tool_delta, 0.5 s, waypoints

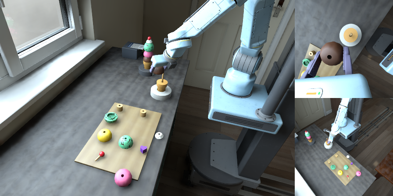R 103 455 839, -20 88 44, 92 1 40, 55. Camera 1398, 3 60 80, 100 -6 0

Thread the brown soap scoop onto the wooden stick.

R509511497494500508497
